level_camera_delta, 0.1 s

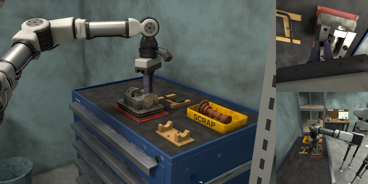R 37 320 964, 1 100 0, -52 0 -86, 12. Base. Camera 1357, 0 32 95, 100 1 0

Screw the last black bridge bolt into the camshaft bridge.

R500500500500560500489 B500500500
